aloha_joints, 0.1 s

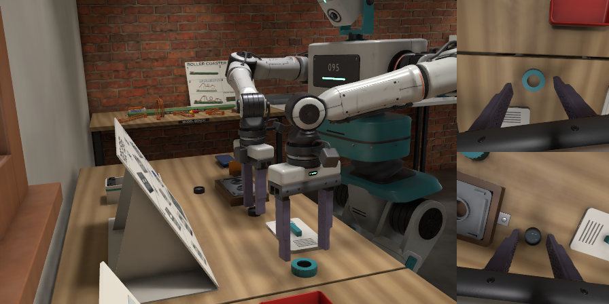R joints 95 -7 -109 66 -77 74 -109, 467 85 24, 0 0 -100, 0 100 0, 52. L joints 99 54 -111 78 -82 78 -67, 526 386 49, 0 0 -100, 100 1 0, 78. Torso joints 317. Base. Camera 964 995 416, -42 -88 -23, -90 44 -4
[1.733, 0.938, -1.934, 1.363, -1.427, 1.366, -1.167, 0.61, 1.658, -0.130, -1.906, 1.158, -1.346, 1.294, -1.901, 0.41, 0.317, 0.000, 0.000, 0.000]

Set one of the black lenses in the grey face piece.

[1.733, 0.938, -1.934, 1.363, -1.427, 1.366, -1.167, 0.61, 1.652, -0.130, -1.911, 1.158, -1.352, 1.287, -1.900, 0.41, 0.317, 0.000, 0.000, 0.000]
